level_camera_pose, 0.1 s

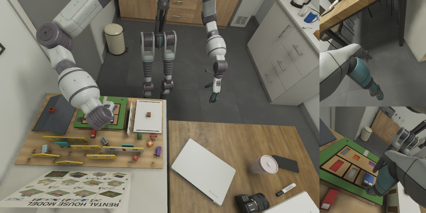R -229 839 422, 0 100 1, 4 -1 100, 36, tips 21 19 153, 22 96 155, 9 54 91. L 512 1040 778, -12 99 12, -23 -15 96, 119, tips 22 14 152, 30 -130 154, 6 -130 154. Base. Camera 1661, 7 85 52, 100 -8 0
R443710356500600501504499600036t500500500i500500500m500500500 L628760445488599512477485596119t500500500i500500500m500500500 B500500500

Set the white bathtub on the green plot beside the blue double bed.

R443701353500600501512499599034t500502500i500498500m500500502
